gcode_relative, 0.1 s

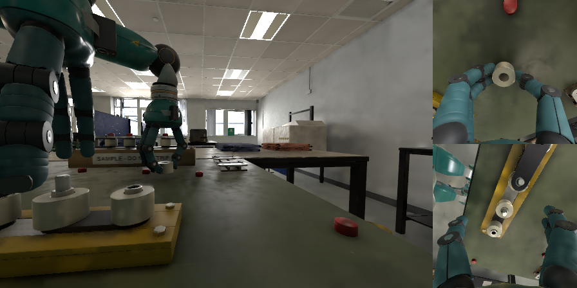R 323 151 88, 1 0 -100, 81 58 1, 126, tips 0 -75 145, 12 73 147, -12 74 146. L 540 132 38, 1 0 -100, 80 -60 0, 30, tips 0 23 145, 12 -23 147, -12 -23 147. Base. Camera 184 2 102, 100 3 -5, 3 -100 0

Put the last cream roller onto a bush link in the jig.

T2 G91 G1 X0.0 Y0.0 Z0.0 A0.0 B0.0 C0.0 S14.6
